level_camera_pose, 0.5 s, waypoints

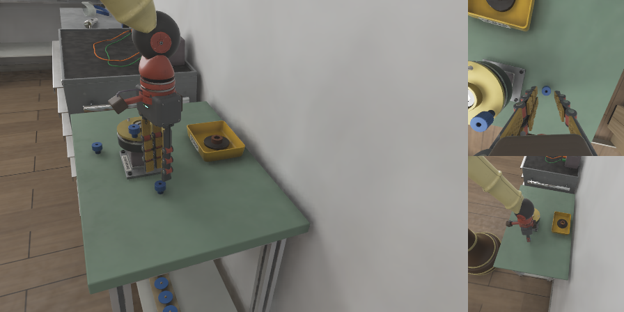R -125 434 616, -1 100 1, 65 1 -76, 38. Camera 507, 5 54 84, 100 -9 0
R469609404499600501565501424038

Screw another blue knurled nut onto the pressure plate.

R469612404500600500572500431038
